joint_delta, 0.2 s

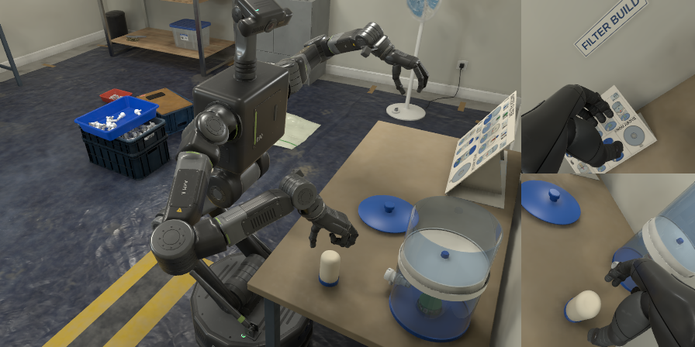R joints 51 63 -52 131 -117 67 -155, 385 -180 152, -6 1 -100, 80 60 -4, 76, tips 15 2 124, 23 92 126, 7 92 125, -10 40 66, -21 39 60. L joints 110 98 -78 130 -105 64 -144, 410 392 376, 35 -1 -94, -94 0 -35, 38, tips 15 -21 124, 21 -73 125, 4 -74 125, -12 -73 122, -28 -76 109. Torso joints 249. Base. Camera 666 -968 940, -44 70 -56, 86 51 -3

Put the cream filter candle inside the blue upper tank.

R486495487496488464437501t500500500i500500500m500500500r500500500l500500500 L500500500500500500500499t500500500i500501500m500500500r500500500l500500500 B500500500
